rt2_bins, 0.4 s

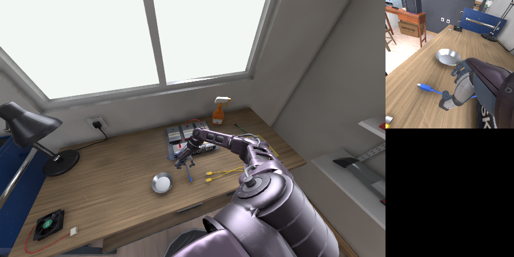R 389 -224 42, -40 20 -89, 45 89 0, 27, tips 13 12 91, 13 66 91, 5 37 62, -9 34 56, -18 32 50. Base. Head -39 46. Camera 114 -53 680, 54 -43 -72, -62 -78 0

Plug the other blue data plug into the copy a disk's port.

0 102 129 105 140 153 151 224 128 137 128 129 121 128 128 128 129 128 127 128 128 129 128 128 128 128 128 128
